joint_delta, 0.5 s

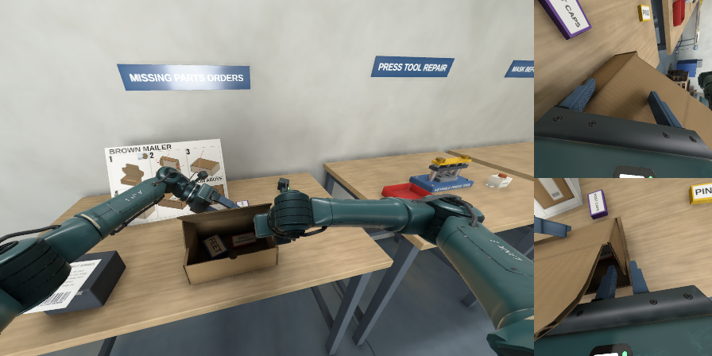R joints 75 41 -79 126 -135 92 82, 468 -120 123, 61 1 -79, -1 -100 -2, 24. L joints 77 14 -75 46 -55 75 -18, 584 -11 111, -16 -78 -60, -57 -42 70, 93. Torso joints 334. Base. Camera 118 -22 489, 85 -21 -48, -24 -97 0

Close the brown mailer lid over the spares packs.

R504619548568581466475500 L499500500499500500498500 T501 B500500500
